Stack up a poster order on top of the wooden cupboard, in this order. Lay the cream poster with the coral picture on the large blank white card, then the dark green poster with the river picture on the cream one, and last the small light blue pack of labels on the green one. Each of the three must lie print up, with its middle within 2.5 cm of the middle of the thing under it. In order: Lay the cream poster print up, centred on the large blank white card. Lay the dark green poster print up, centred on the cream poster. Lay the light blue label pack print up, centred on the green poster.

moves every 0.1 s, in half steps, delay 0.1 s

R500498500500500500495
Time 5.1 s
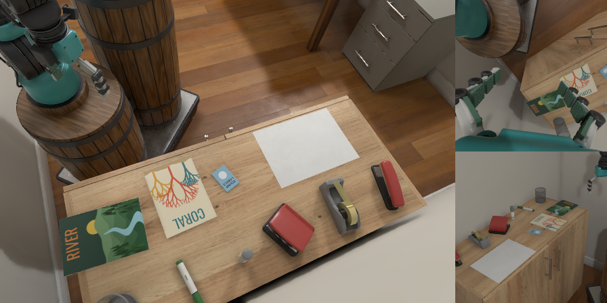C563 R420633360500600500593500463116

R508504494499502497500
R520512483496508494484
R540524467489514490500
R563536449484520484472
R577544439482526479500
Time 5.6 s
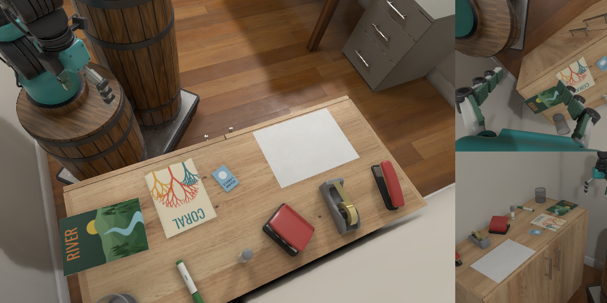C563 R426637355505600494590493456105

R580548436480528479478
R578548435478528478500
R581546434478528478482
R581546434478528478500
R581546434480526477481
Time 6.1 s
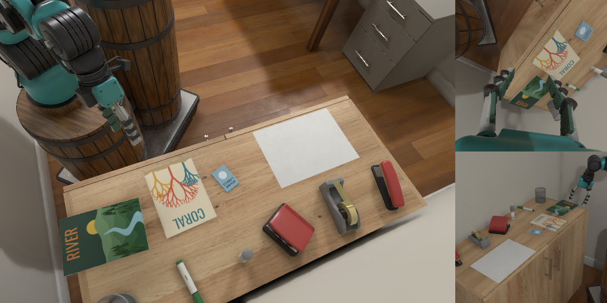C563 R447650338519594474573468439066

R579546433478526476500
R579546433478528478483
R577546437480528479500
R575546438482526479493
R564548445483522482500
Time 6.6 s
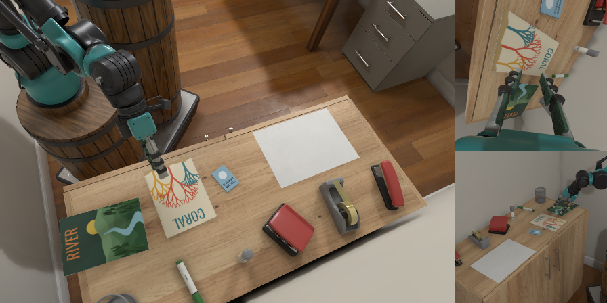C563 R468663320527583451548444432041

R550548455486518485500
R535540471489514488500
R522530484494508494500
R511516491497504497500
hold
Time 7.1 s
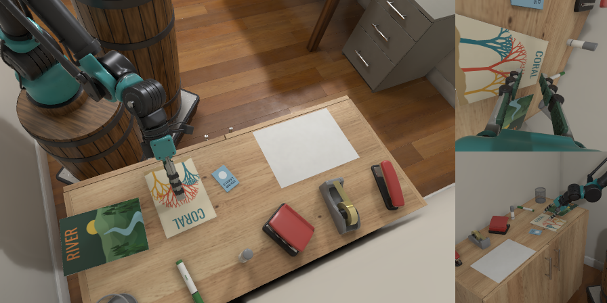C563 R479675311529575440532433433040

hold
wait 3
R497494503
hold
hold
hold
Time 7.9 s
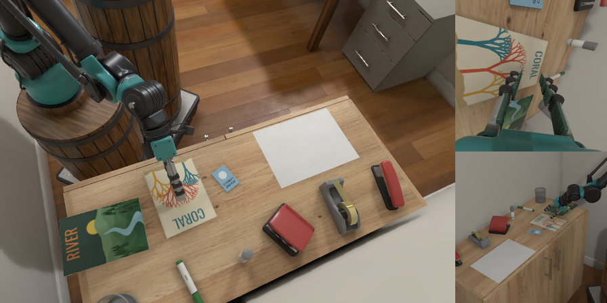C563 R479674311529575440532433433040

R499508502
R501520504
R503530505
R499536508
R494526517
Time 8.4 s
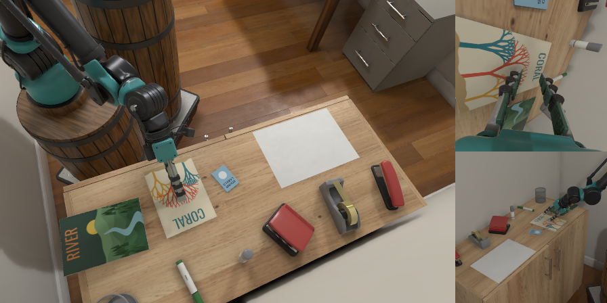C563 R479679311529574440532433433040

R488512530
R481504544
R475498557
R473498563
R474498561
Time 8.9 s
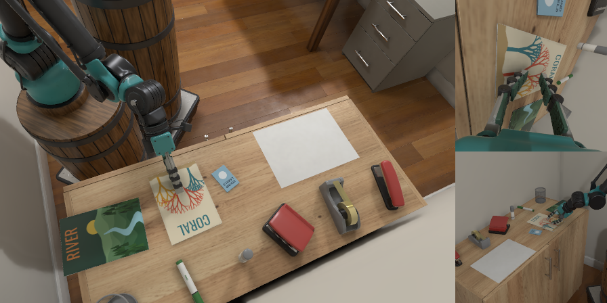C563 R476683320529574440532433433038

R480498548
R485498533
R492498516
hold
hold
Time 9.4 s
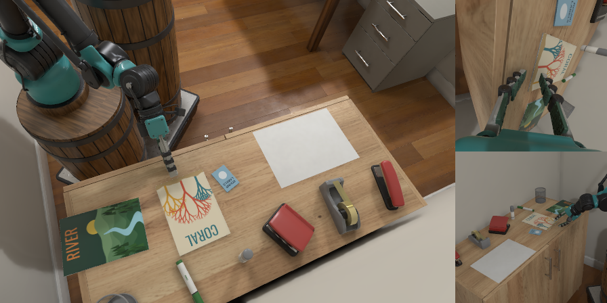C563 R471683331529574439532433433039

R497486501
R500472500
R505460491
R514458475
R526470452
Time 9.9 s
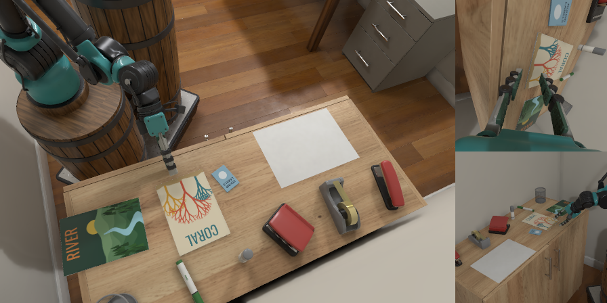C563 R472678330529575440532433433040

R539486433
R546496423
R547496421498502499500
R547498421
R543500426
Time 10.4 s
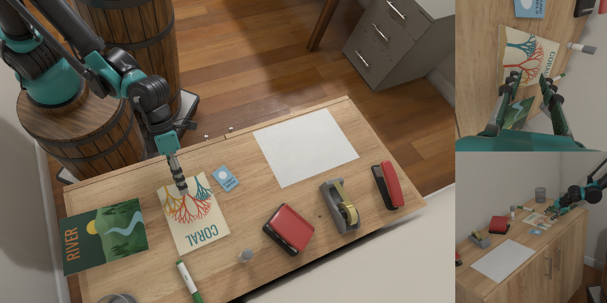C563 R482674313528575440532434432040

R533510444
R519522466
R508534490
R498536506
R491526520
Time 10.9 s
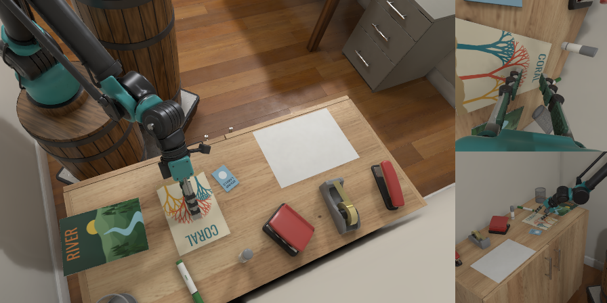C563 R489679300528574439531433432040

R485512533
R479502546
R476498555
R474498561
R473498563
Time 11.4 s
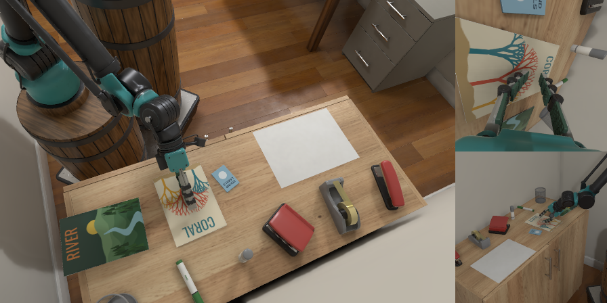C563 R485683309528574439531433433038

R471498562
R473498563
R474498561
R474498559
R478498548
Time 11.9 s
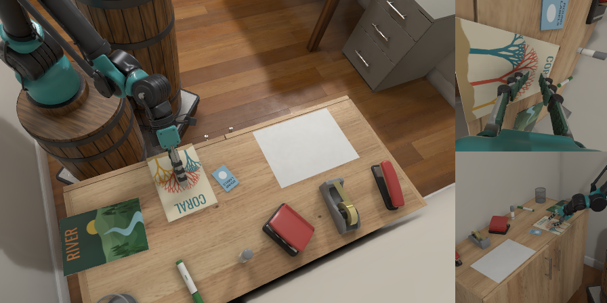C563 R478683325528574439531433433038

R485498533
R492498516
hold
hold
hold
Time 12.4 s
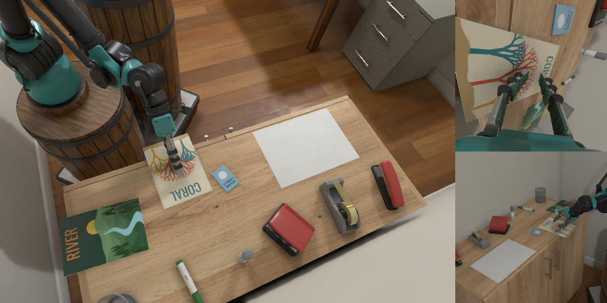C563 R475683333528574439531433433038

R500486500
R499474502500500500503
R494464511
R488460523500500500512
R476468547
